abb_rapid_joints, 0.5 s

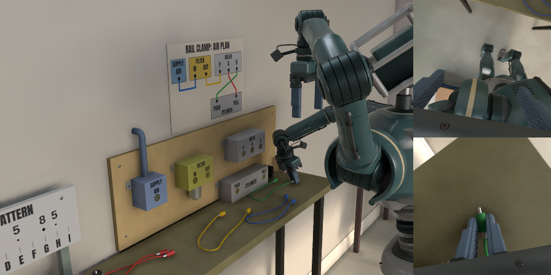R joints 95 35 -124 71 -88 80 -32, 524 -344 17, -14 -35 -93, -93 37 -1, 14. L joints 10 137 47 115 -20 105 -127, 200 208 455, 0 0 -100, 0 -100 0, 110. Torso joints 439. Base. Camera -279 1177 677, 62 -74 -27, -77 -64 -3
T_ROB_R: MoveAbsJ [94.9,34.9,-124.1,71.2,-88.3,80.3,-32.2], vmax, fine, tool0;
T_ROB_R: g_MoveTo 13.5;
T_ROB_L: MoveAbsJ [10.3,136.7,46.7,114.7,-20.1,104.9,-127.3], vmax, fine, tool0;
T_ROB_L: g_MoveTo 110.0;
Set_torso [438.6];
Set_base [0.0,0.0,0.0];

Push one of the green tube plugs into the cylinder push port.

T_ROB_R: MoveAbsJ [109.5,43.7,-122.2,86.1,-90.9,88.2,-43.9], vmax, fine, tool0;
T_ROB_R: g_MoveTo 0.0;
Set_base [-0.1,0.1,0.0];
